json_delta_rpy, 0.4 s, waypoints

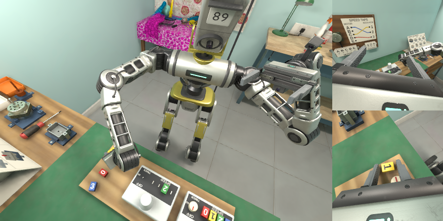R 471 -282 32, -33 -63 -71, -89 46 0, 45. L 350 171 445, 77 -63 -7, -62 -74 -25, 110. Base. Camera 711 -8 678, -65 -13 -75, -28 96 8

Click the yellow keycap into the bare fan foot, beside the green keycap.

{"right": {"position": {"x": 0.3, "y": 0.4, "z": 3.9}, "grip": 0.19}}
